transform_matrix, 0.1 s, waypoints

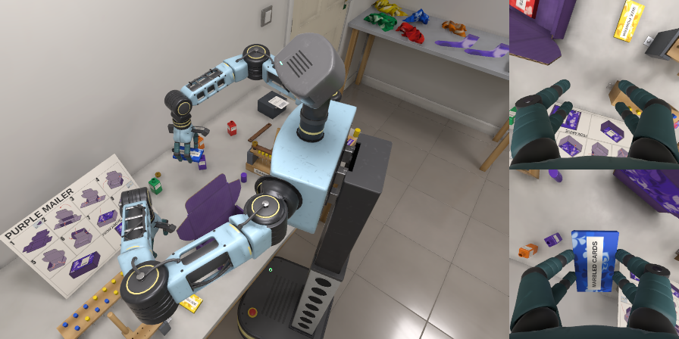R 491 -60 266, 0 -1 -100, -24 97 -1, 53, tips 19 -33 131, 19 36 131, -19 35 131, -19 -34 131. L 428 267 187, -1 0 -100, -16 99 0, 66, tips 19 41 131, 19 -41 131, -19 -41 131, -19 41 131. Base. Camera -47 611 1117, 25 -61 -75, -92 -40 2
right matrix: -0.972 -0.235 -0.004 0.491 -0.235 0.972 -0.007 -0.060 0.006 -0.006 -1.000 0.266; gripper: 0.053; thumb: 0.019 -0.033 0.131; index: 0.019 0.036 0.131; middle: -0.019 0.035 0.131; ring: -0.019 -0.034 0.131
left matrix: -0.987 -0.163 -0.006 0.428 -0.163 0.987 0.001 0.267 0.005 0.002 -1.000 0.187; gripper: 0.066; thumb: 0.019 0.041 0.131; index: 0.019 -0.041 0.131; middle: -0.019 -0.041 0.131; ring: -0.019 0.041 0.131
base: 0.000 0.000 0.000

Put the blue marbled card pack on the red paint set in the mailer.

right matrix: -1.000 -0.015 -0.001 0.490 -0.015 1.000 -0.001 0.003 0.001 -0.001 -1.000 0.296; gripper: 0.038; thumb: 0.019 -0.025 0.129; index: 0.019 0.022 0.129; middle: -0.019 0.021 0.129; ring: -0.019 -0.021 0.129
left matrix: -0.981 -0.192 0.002 0.436 -0.192 0.981 0.003 0.257 -0.003 0.002 -1.000 0.180; thumb: 0.019 0.040 0.131; index: 0.019 -0.040 0.131
